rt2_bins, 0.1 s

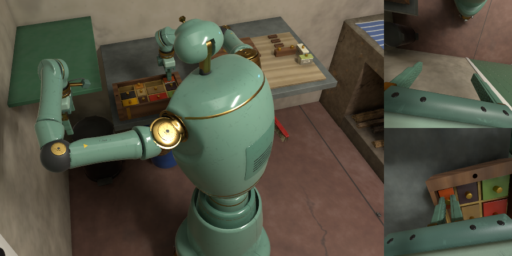R 480 -184 76, 0 0 -100, -82 58 0, 12. L 455 348 228, 0 0 -100, -76 65 0, 110. Base. Camera -466 773 1124, 45 -53 -72, -77 -63 -2

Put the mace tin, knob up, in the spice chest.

0 128 128 127 128 128 128 255 128 128 128 128 128 128 0 128 128 128
